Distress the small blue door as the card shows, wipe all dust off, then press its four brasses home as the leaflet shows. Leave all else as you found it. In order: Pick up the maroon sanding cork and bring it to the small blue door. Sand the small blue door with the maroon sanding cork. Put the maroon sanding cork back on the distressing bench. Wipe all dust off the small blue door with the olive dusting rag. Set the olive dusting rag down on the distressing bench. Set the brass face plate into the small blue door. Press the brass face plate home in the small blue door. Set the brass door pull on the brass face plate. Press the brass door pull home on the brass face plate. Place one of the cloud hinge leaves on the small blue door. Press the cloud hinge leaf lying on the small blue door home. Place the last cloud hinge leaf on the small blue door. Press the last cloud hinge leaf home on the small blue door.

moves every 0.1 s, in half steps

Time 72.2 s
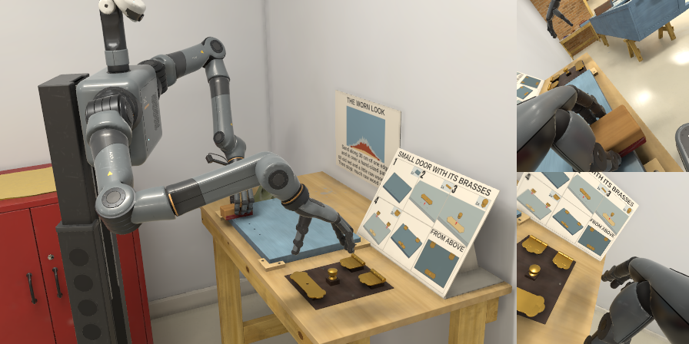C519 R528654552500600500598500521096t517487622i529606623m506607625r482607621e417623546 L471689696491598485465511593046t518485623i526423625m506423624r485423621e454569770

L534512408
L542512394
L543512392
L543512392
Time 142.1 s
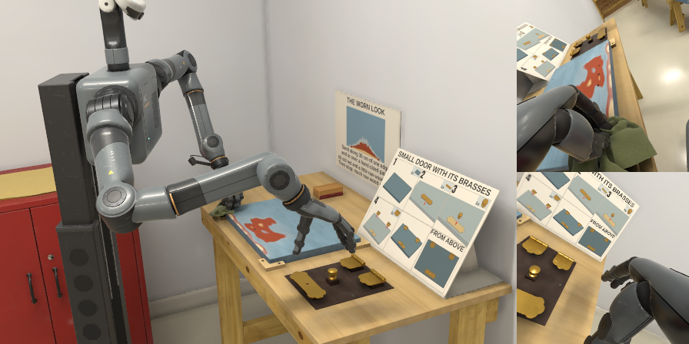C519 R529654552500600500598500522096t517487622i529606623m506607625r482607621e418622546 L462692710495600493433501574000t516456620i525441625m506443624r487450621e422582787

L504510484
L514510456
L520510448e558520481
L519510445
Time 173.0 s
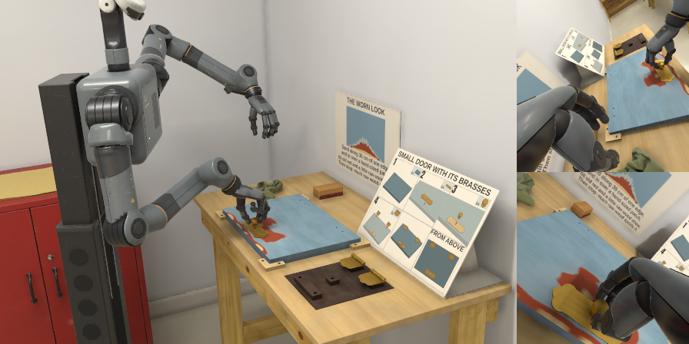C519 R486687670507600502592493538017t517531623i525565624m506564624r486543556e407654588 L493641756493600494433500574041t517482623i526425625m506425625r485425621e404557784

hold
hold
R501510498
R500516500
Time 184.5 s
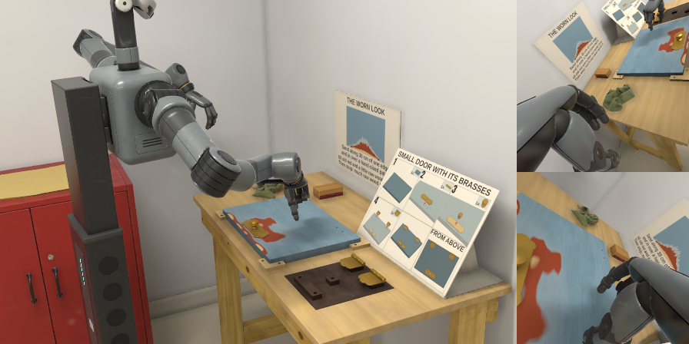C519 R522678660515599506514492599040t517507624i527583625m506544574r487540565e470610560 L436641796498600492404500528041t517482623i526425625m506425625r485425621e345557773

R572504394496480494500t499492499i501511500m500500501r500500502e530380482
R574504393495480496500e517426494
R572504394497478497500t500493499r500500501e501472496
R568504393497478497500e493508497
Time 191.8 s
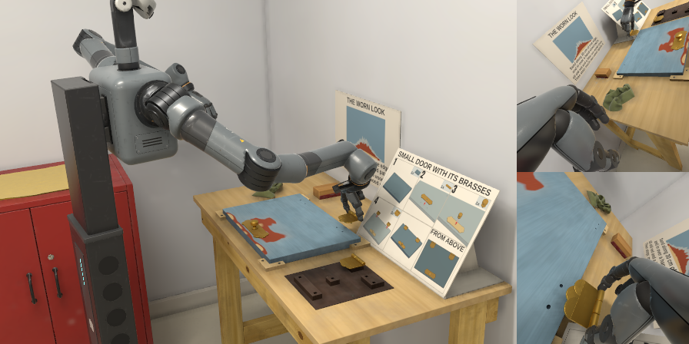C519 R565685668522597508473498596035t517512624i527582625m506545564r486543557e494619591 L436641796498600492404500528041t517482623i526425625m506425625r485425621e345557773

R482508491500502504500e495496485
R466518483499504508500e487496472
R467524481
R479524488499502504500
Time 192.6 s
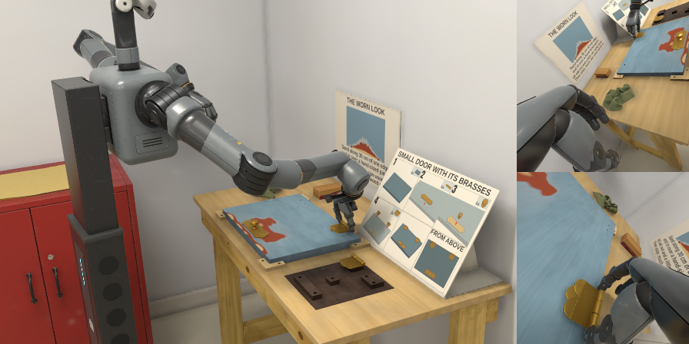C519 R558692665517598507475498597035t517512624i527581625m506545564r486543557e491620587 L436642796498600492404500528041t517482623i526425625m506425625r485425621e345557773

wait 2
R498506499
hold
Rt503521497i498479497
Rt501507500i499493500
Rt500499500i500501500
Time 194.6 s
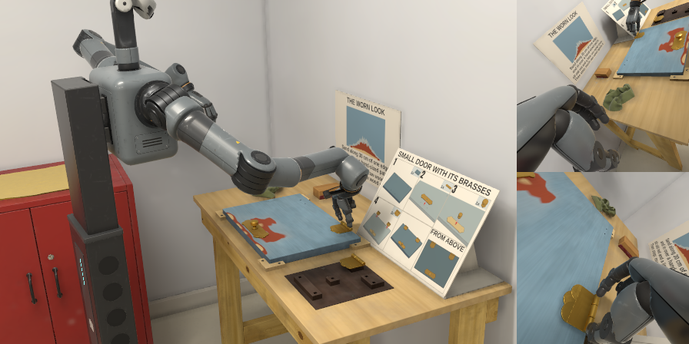C519 R557688664517598507475498597019t517521623i526569624m506544572r487540564e491619585 L436641796498600492404500528041t517482623i526425625m506425625r485425621e345557773

R493496497
hold
hold
hold
hold
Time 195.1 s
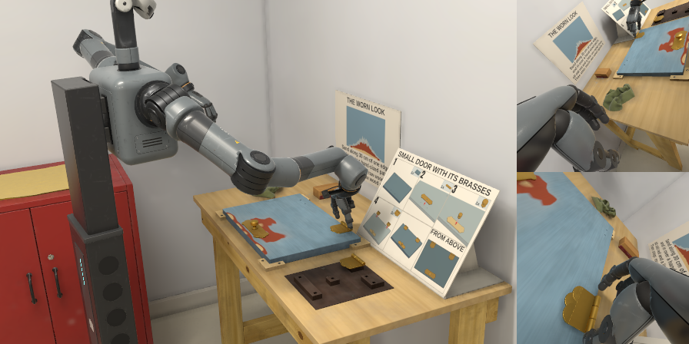C519 R556688664517598507475497597042t517506624i527586625m506544575r487540567e490618584 L436641796498600492404500528041t517482623i526425625m506425625r485425621e345557773

R494500498499500502500t500502500i500497500
R491500496499502504500t500508500i499491500
R489502496499502504500t500511500i499488500
R487502495499502504500t500510500i499489500
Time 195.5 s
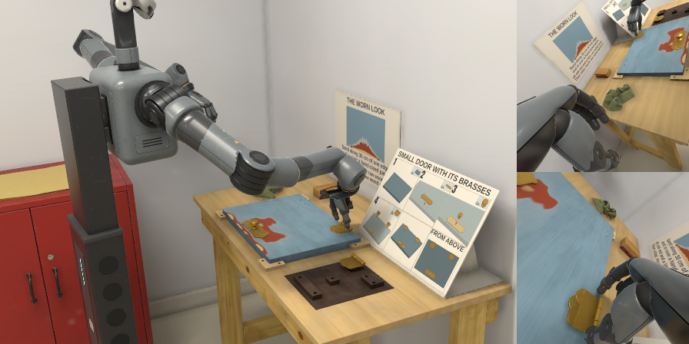C519 R555688663516599506476498597032t517513624i526578625m506544575r487540567e490618583 L436641796498600492404500528041t517482623i526425625m506425625r485425621e345557773

R489504494499500504500t500508500i500495500
R493508495499500504500t500499500i500496500
R494514498t501512498i499484496m500500498r500500498
R497516501t500501500i500499500m500499500r500500501
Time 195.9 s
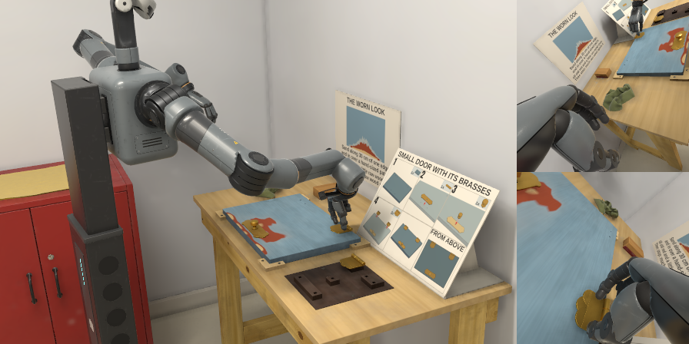C519 R552690662513599505477498597015t517523623i525564623m506544574r487540566e489619582 L436641796498600492404500528041t517482623i526425625m506425625r485425621e345557773

R500518500t500509499i499494499m500500499r500500499
R500520500t500498501i501508502m500500501r500500501
R499524497t499498500
R499532497i500507501
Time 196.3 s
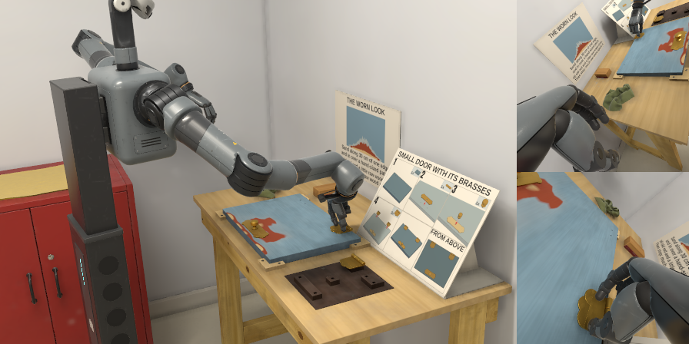C519 R552691662514599506477498597015t517523623i525566624m506544575r487540567e489620583 L435641796498600492404500528041t517482623i526425625m506425625r485425621e345557773

R501534498i501508501
Rt500497501i501509502
Ri501510502
Rt500496501i501511502
R501524496t499493501i501515502
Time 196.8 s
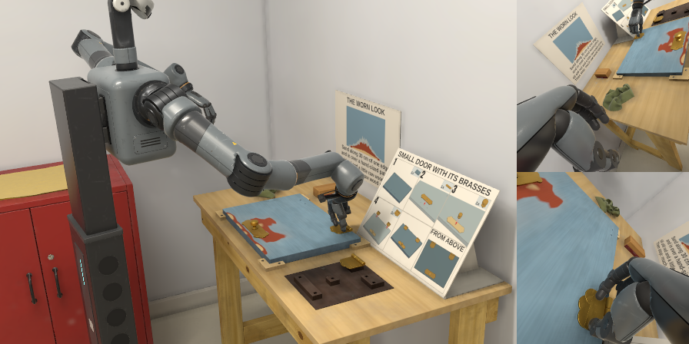C519 R553691662514599505477498597015t517524623i525567624m506544575r487540567e489620584 L435641796498600492404500528041t517482623i526425625m506425625r485425621e345557773

R500482494t500486501i502522502
R502440484t500477500i503530500
R511430449504498495500t500481499i502522498
R509454407504498491500t500490499i501506499
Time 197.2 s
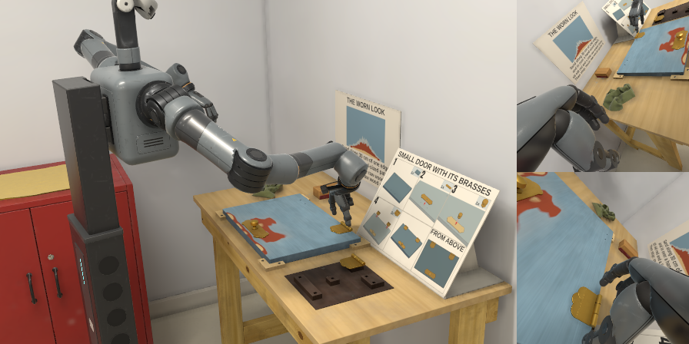C519 R554682655515599506476498597052t517502623i528596624m506544575r487540567e488615578 L436642796497600492404500528041t517482623i526425625m506425625r485425621e345557773

R511480385504496491500t500497500i500497501e468458443
R515496380504496491500e472468455
R522508380501498492500i500497501
R520518384500498496500
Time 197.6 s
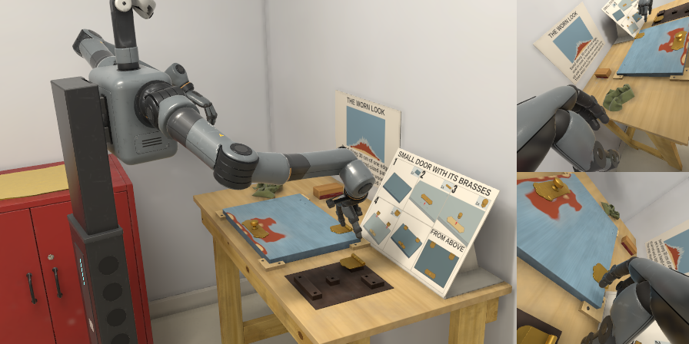C519 R558681629522597508474498596050t517501623i528592625m506544575r487540567e482608567 L436641796498600492404500528041t517482623i526425625m506425625r485425621e345557773

R517524387i500499500
R514528394
R508520433500500500500
R502510477
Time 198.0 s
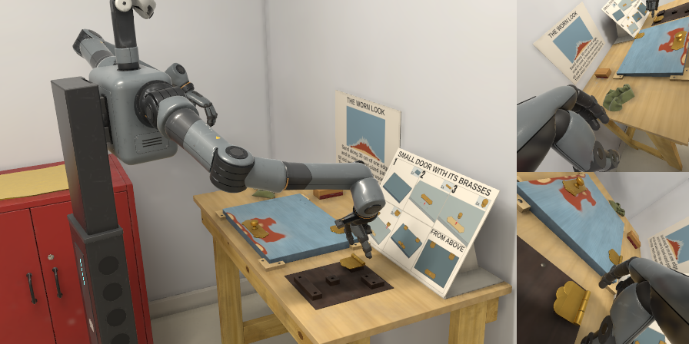C519 R561685612522597509473497596050t517501623i528591625m506544575r487540567e479610566 L436641796498600492404500528041t517482623i526425625m506425625r485425621e345557773

hold
R499500502498500499500
hold
R497502501
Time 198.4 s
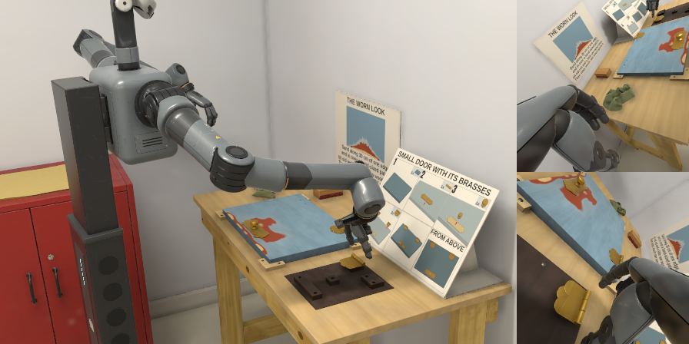C519 R561686612523597509473498596050t517501623i528591625m506544575r487540567e479610566 L436641796498600492404500528041t517482623i526425625m506425625r485425621e345557773

R496522509
R496542518
R496546516
R498538510
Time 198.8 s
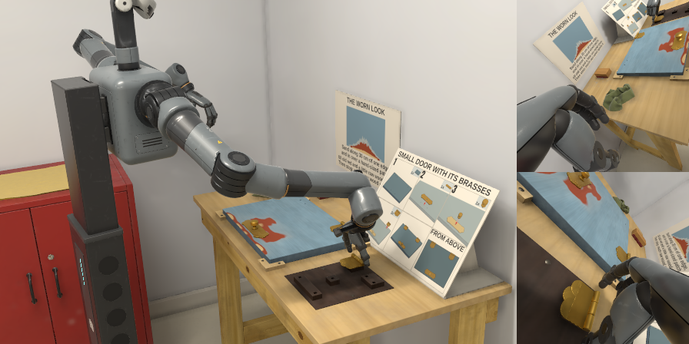C519 R560694615523597509473497596050t517501623i528591625m506544575r487540567e479614568 L436641796498600492404500528041t517482623i526425625m506425625r485425621e345557773

R499520504
hold
R498500499
hold
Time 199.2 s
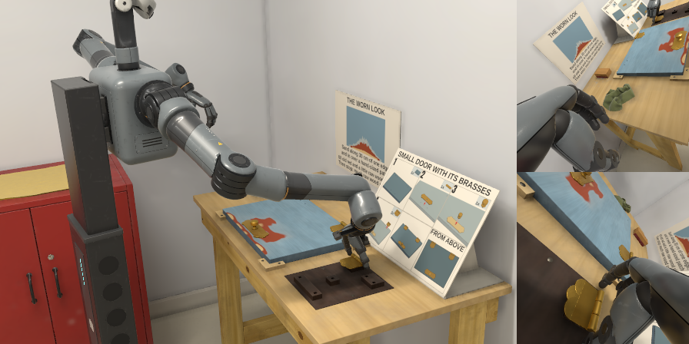C519 R560695615523597509473498596050t517501623i528591625m506544575r487540567e480615569 L436641796498600492404500528041t517482623i526425625m506425625r485425621e345557773

Rt500503500i500498500
Rt500509500i499493500
Rt500512500i499489500
Rt500512500i499489500
Rt500499500
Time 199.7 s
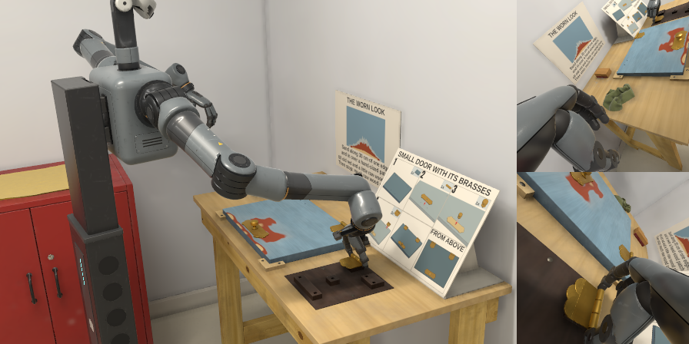C519 R560695615523597509473498596037t516510624i527583625m506544575r487540567e480615569 L436641796498600492404500528041t517482623i526425625m506425625r485425621e345557773

Rt501507500i500492499m500500499r500500499
Rt502518498i499483497m500500497r500500497
Rt502528496i498477496
Rm500500497r500500497
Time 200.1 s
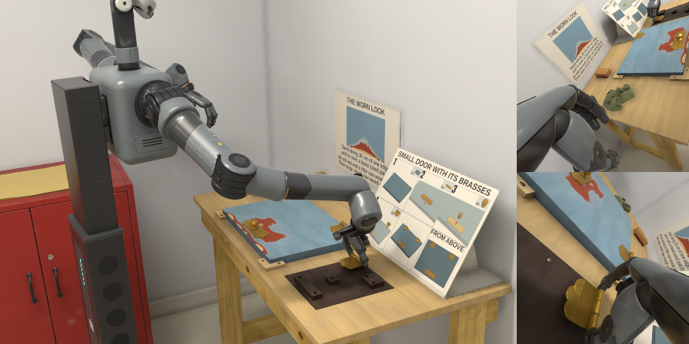C519 R560695615523597509473498596035t516511623i527580625m506544572r487540564e480615569 L436641796498600492404500528041t517482623i526425625m506425625r485425621e345557773

Rt503529495i498474494m500500497r500500497
Rt505528495m500500497r500500497
Ri498473494m500500497r500500497
hold
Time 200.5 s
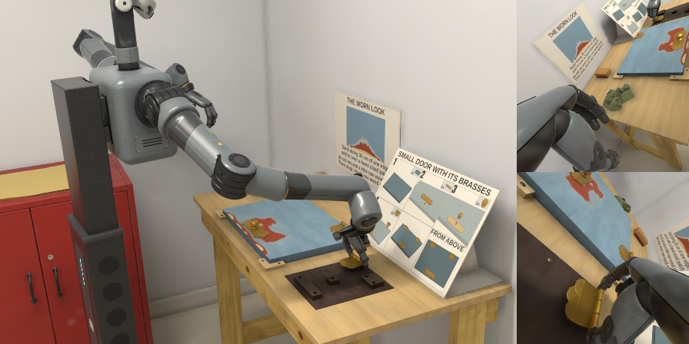C519 R560695615523597509473498596034t515512623i527581625m506544568r487540560e480615569 L436641796498600492404500528041t517482623i526425625m506425625r485425621e345557773

R500498500m500500497r500501497
R500488500e505484493
R499472502m500500497r500501498e500478487
R500450511
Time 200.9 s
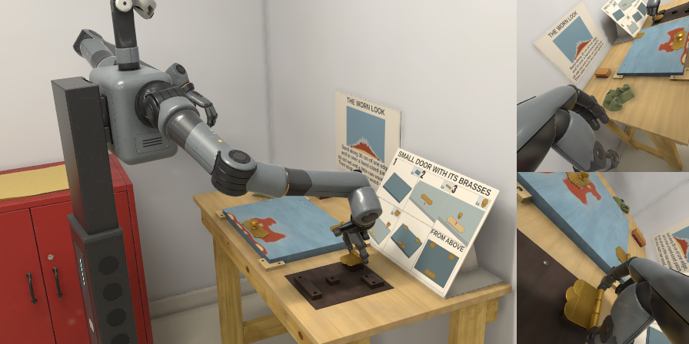C519 R560692615523597509473498596034t515512623i527581625m506544565r487541558e480613568 L436641796498600492404500528041t517482623i526425625m506425625r485425621e345557773

R497440525m500501498r500501499
R492456557
R487482587
R485498603
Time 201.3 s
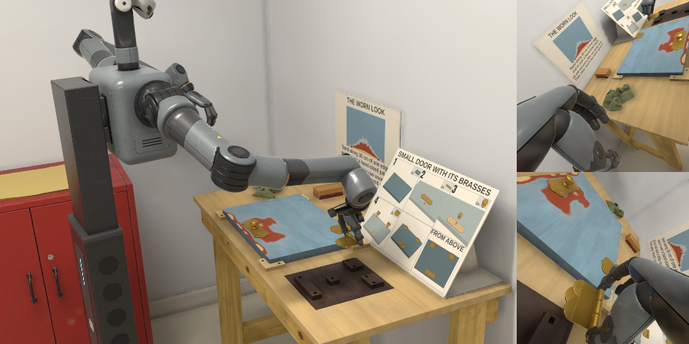C519 R557684629523597508473498596035t515512623i527581625m506545564r486542557e480610567 L436641796498600492404500528041t517482623i526425625m506425625r485425621e345557773

R483500607
R481500606e522512526
R483498603t506527495
R485498603
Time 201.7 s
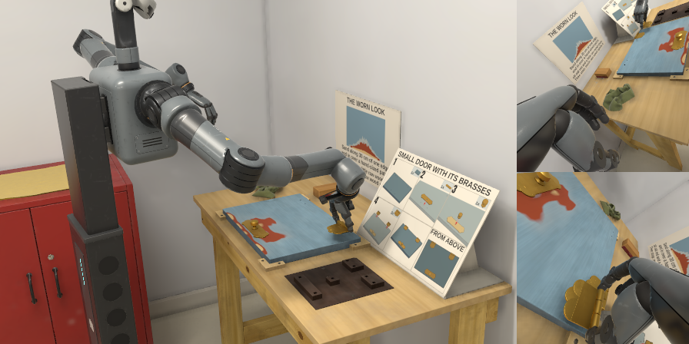C519 R554684651522597508473498596035t515512623i527581625m506545564r486542557e484613572 L436641796498600492404500528041t517482623i526425625m506425625r485425621e345557773

R482500604502500501500
R482500604
R483500603
R485500603500500500500
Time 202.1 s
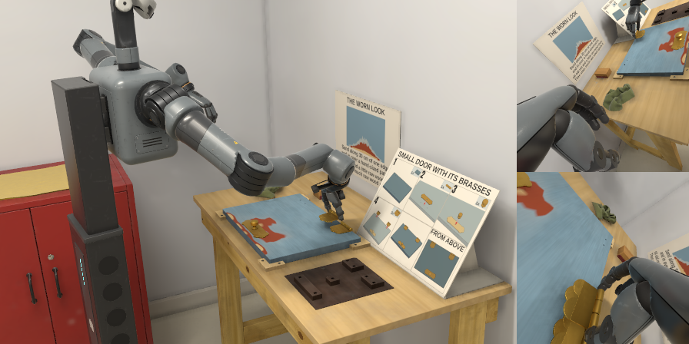C519 R550685674522597508473498596035t516512623i527581625m506545564r486542557e489619582 L436641796498600492404500528041t517482623i526425625m506425625r485425621e345557773

R484498605
R482498604
R482498604
R483500603500500500500
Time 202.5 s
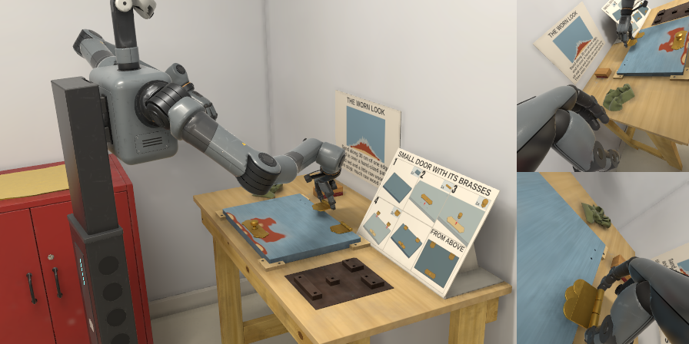C519 R547685693522597508473498596035t516512623i527581625m506545564r486542557e494624596 L436641796498600492404500528041t517482623i526425625m506425625r485425621e345557773

R482500604
R483500603
R483498603
R483498603
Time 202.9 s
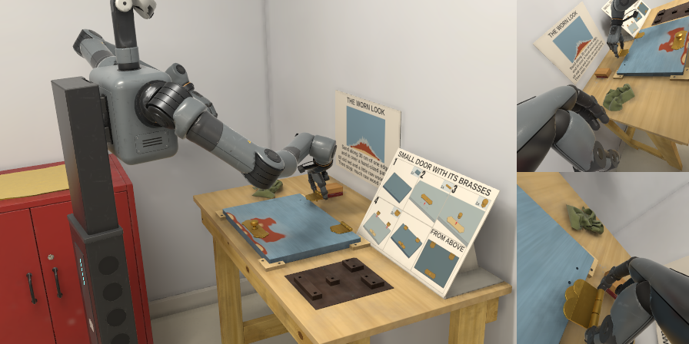C519 R542685718521597508473498596035t516512623i527581625m506545564r486542557e496626614 L436641796498600492404500528041t517482623i526425625m506425625r485425621e345557773

R484498594
R488498560
hold
R501500498
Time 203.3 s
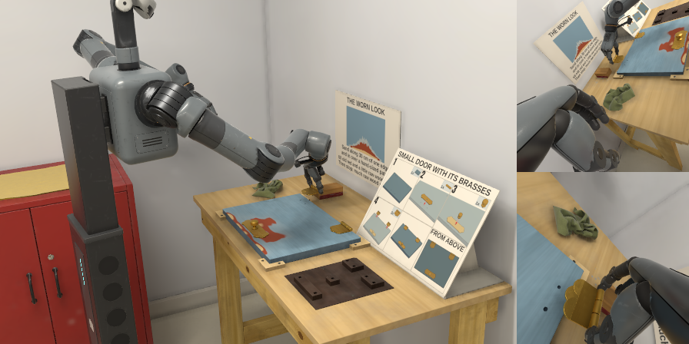C519 R540685729521597508473498596035t516512623i527581625m506545564r486542557e497626625 L436642796498600492404500528041t517482623i526425625m506425625r485425621e345557773

R501500496502500501500
hold
hold
hold
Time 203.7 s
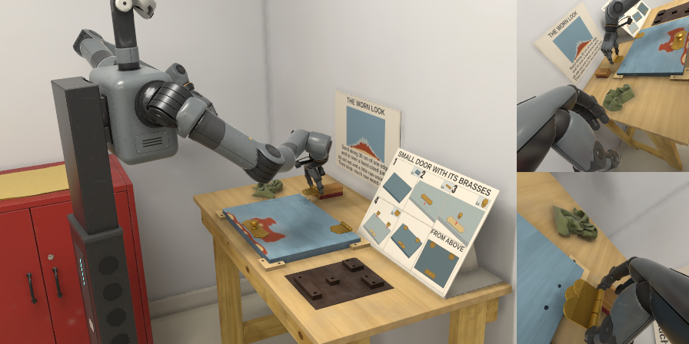C519 R540685729521597508473498596035t516512623i527581625m506545564r486542557e496627625 L436642796498600492404500528041t517482623i526425625m506425625r485425621e345557773

R498498499
R490502492499502502500
R474512484499504508500
R467520481498504510500
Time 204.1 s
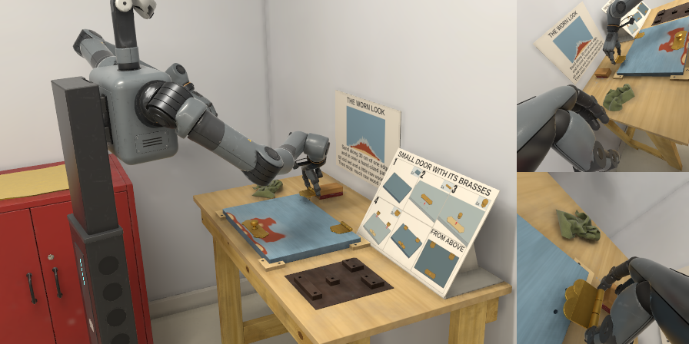C519 R538686727519598508475497597035t516512623i527581625m506545564r486542557e496628623 L436641796498600492404500528041t517482623i526425625m506425625r485425621e345557773

R474524484500504506500
R486524491499502504500
R493518495
R494514498e501498498
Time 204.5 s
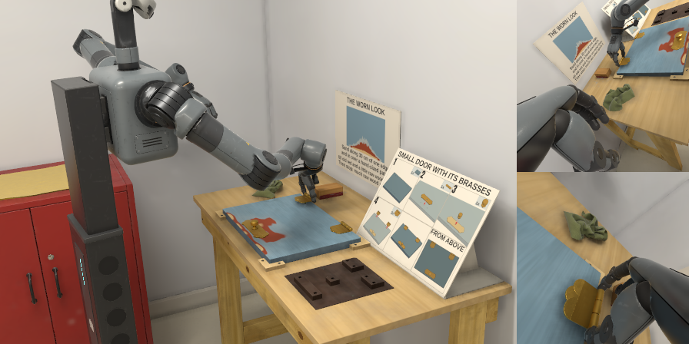C519 R534691725516599506476497597035t516512623i527581625m506545564r486542557e494630621 L436641796498600492404500528041t517482623i526425625m506425625r485425621e345557773

R494514498
R498508499
R499508497
hold
hold
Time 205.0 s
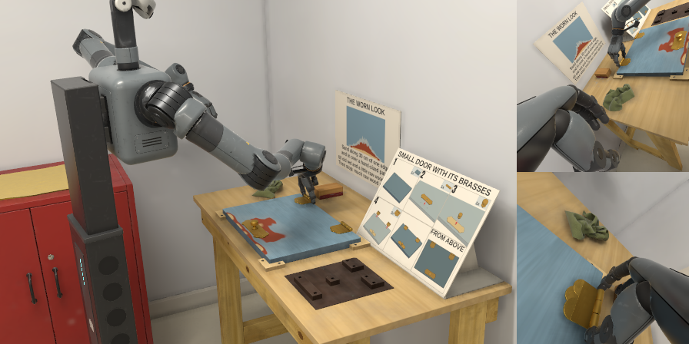C519 R533692725516599507476497597035t516511623i527581625m506545564r486542557e494630621 L436641796498600492404500528041t517482623i526425625m506425625r485425621e345557773

Rt503514499i499486498
Rt500501500i500500501
Rt500499500i500501500
Rt500499500i500501500
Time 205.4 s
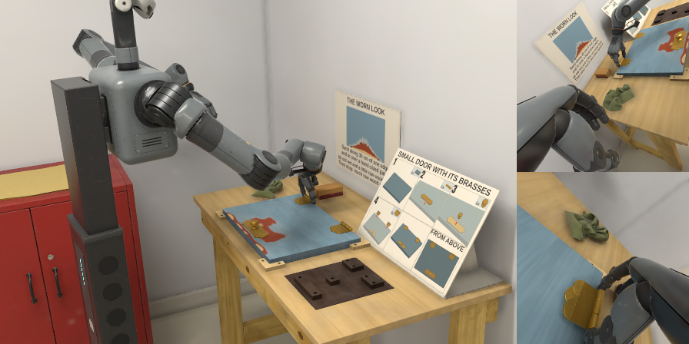C519 R533692725516599507476497597038t516509623i527582625m506545564r486542557e494630621 L436641796498600492404500528041t517482623i526425625m506425625r485425621e345557773

Rt500499500i500502500
Rt500498500i500503500
Rt501495500i501505500m500499504r500499504
Ri500506500m500500506r500499505
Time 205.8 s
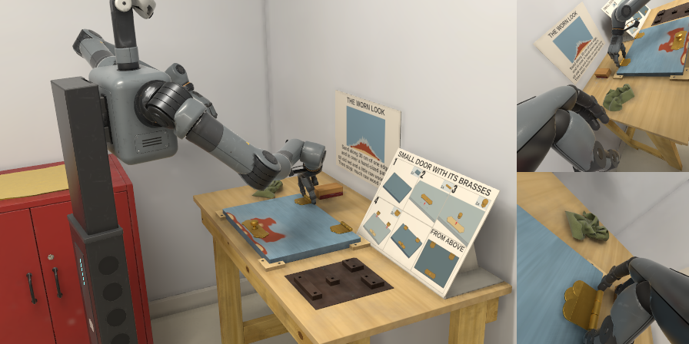C519 R533692725516599507476497597040t516508623i527584625m506545565r487542558e494630621 L436641796498600492404500528041t517482623i526425625m506425625r485425621e345557773

Rt502496500i501506500m500500506r500499505
Rm500500506r500499505
R499500497m500499505r500499505
R499486497t501502500i500499500m500499504
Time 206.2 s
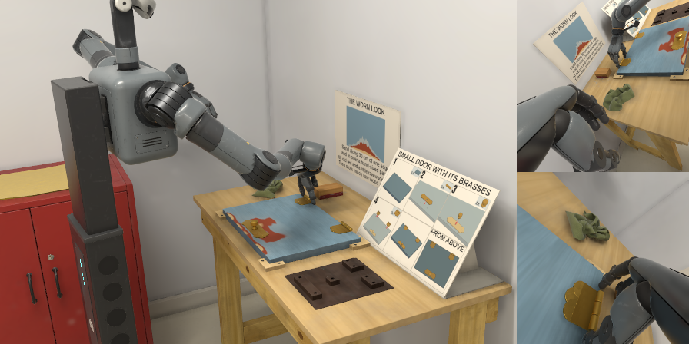C519 R533692725515599506476498597045t517505623i527589625m506544573r487540566e494630621 L436642796498600492404500528041t517482623i526425625m506425625r485425621e345557773

R499478497t500512500i499489500m500500501r500500501
R494478498t501522499i499480499m500500497r500500497
R491486496t500498500i500501500m500500501r500500501
R491494496i501508500
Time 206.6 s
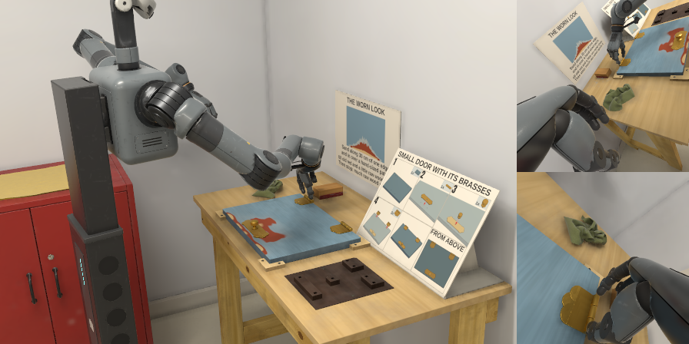C519 R532688724516599506476497597030t517515624i527580625m506543574r487540566e495629619 L436641796498600492404500528041t517482623i526425625m506425625r485425621e345557773

R494500498r500500502
hold
hold
R494500498t500505500i500498500
R489500496499500502500t500511500i499492500
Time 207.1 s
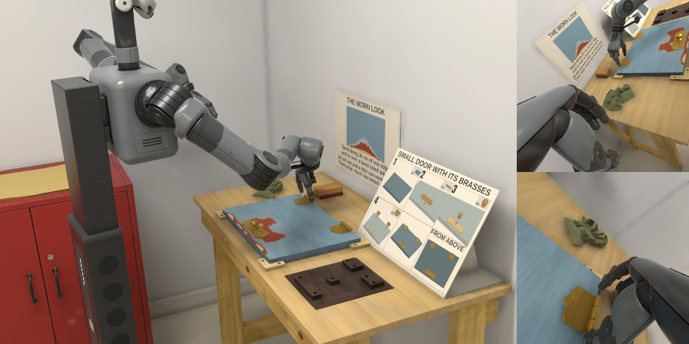C519 R531688724515599506476497597041t517508623i527586625m506543575r487540567e494629618 L436641796498600492404500528041t517482623i526425625m506425625r485425621e345557773

R487502495t500512500i499488500
R489502496499500504500t500509500i499488500
R489504496t500501500i500496500
R491508496t501513498i499485497m500500498r500500498
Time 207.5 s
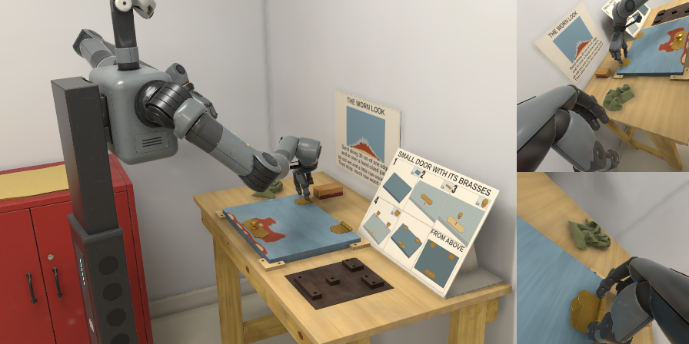C519 R528688723513599505476498597023t517519624i526573625m506543575r487540567e494630617 L436641796498600492404500528041t517482623i526425625m506425625r485425621e345557773

R494514498499500502500t500499500i500498500m500501500r500501500
R496516499t500502500i500497500r500500501
R500518500t499497501i500505501m500500501r500500501
R500520500
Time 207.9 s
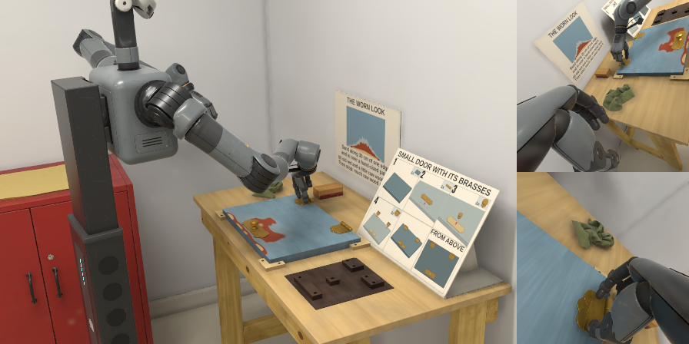C519 R528691723513599505477498597018t517521623i525568624m506544575r487540567e493631617 L436641796498600492404500528041t517482623i526425625m506425625r485425621e345557773

R501528498
R501536498i500504501
R501536496t500501500i500506501
hold
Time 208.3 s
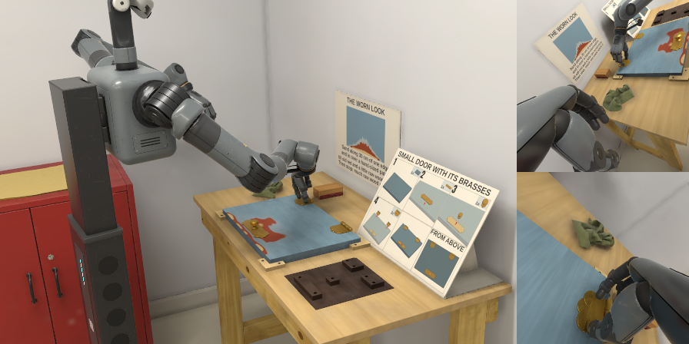C519 R527691723514599506477498597019t516521624i525568624m506544575r487540567e493631618 L435641795498600492404500528041t517482623i526425625m506425625r485425621e345557773

Rt501501500i501506501
Ri501507501
R501530496t501498500i501511501
R503502497t501491500i502518501
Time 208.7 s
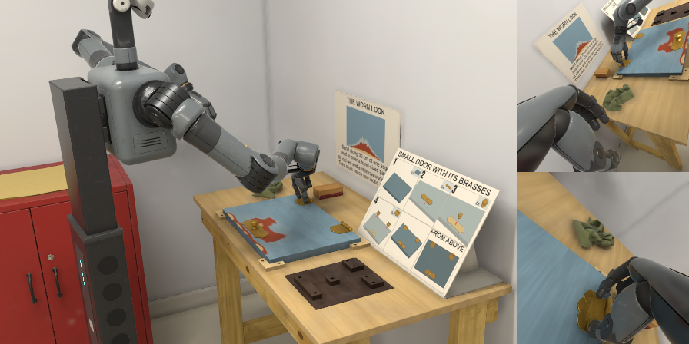C519 R527691723514599505477498597019t516521623i526569624m506544575r487540567e493631618 L435641795498600492404500528041t517482623i526425625m506425625r485425621e345557773

R501468496t501483500i502526500
R500436496t501481500i503528499
R496418488t500489500i501507500
R486418463t500497500i500496500
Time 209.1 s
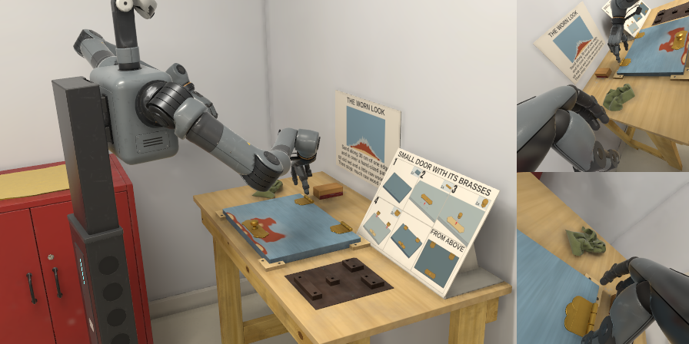C519 R527678721513599505476498597051t517502623i528596624m506544575r487540567e495628614 L436641796498600492404500528041t517482623i526425625m506425625r485425621e345557773

R479422441i499492501
R477432425
R476438416
R472440410t499500500i500499500
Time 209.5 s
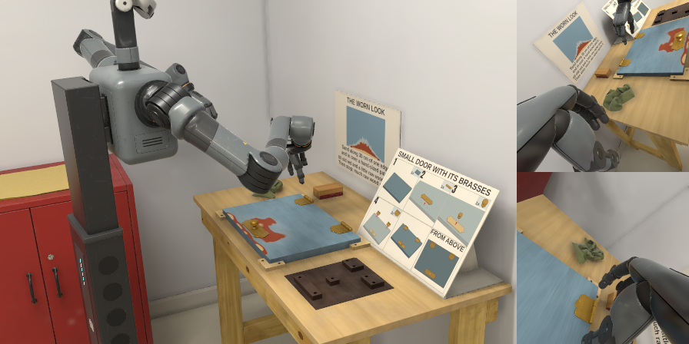C519 R522664704513599505477498597047t517503623i527589625m506544575r487540567e494623597 L436641796498600492404500528041t517482623i526425625m506425625r485425621e345557773

R470440410
R470440410
R474444415
R484466447
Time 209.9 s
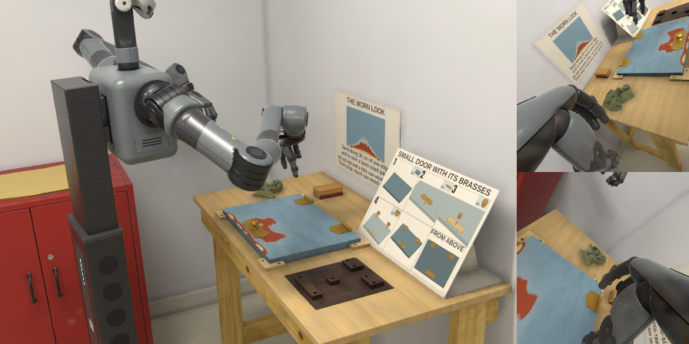C519 R516652686514599506477498597047t517503623i527589625m506544575r487540567e489614578 L436641796498600492404500528041t517482623i526425625m506425625r485425621e345557773

R494490481499500502500
hold
hold
hold
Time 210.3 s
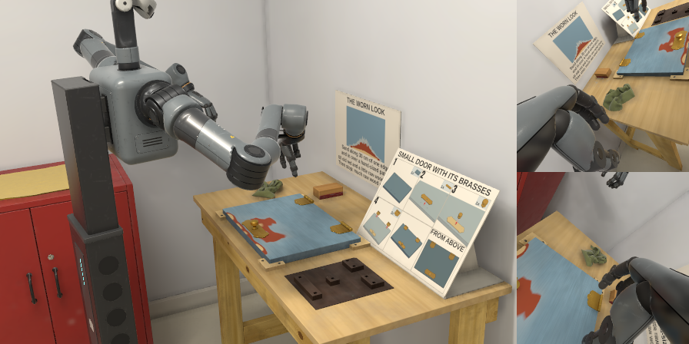C519 R516651685513599505477498597047t517503623i527589625m506544575r487540567e488613576 L436642796498600492404500528041t517482623i526425625m506425625r485425621e345557773

hold
hold
R499500497
hold
